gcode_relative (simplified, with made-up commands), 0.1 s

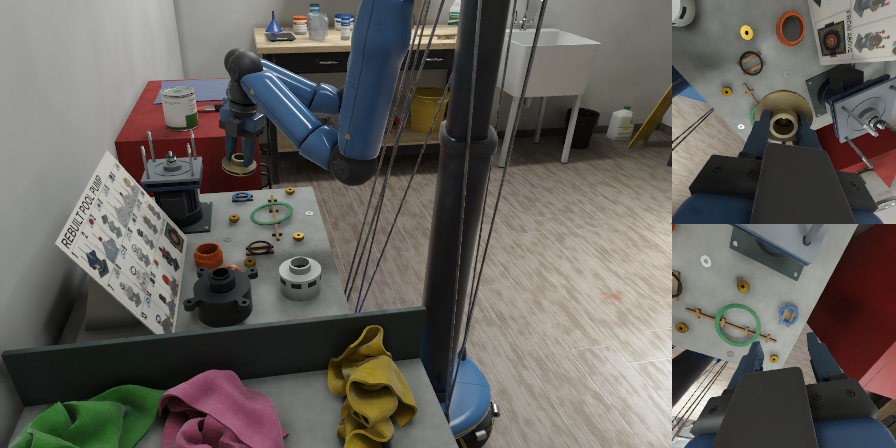R 490 -175 193, 8 2 -100, 78 -63 5, 63. L 420 40 241, 18 -10 -98, 94 -27 20, 38. Base. Camera 49 1148 724, 10 -86 -50, -99 -12 1

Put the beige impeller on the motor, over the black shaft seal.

T2 G91 G1 X24.1 Y-9.6 Z9.0 A-1.5 B0.1 C6.0 S30.5
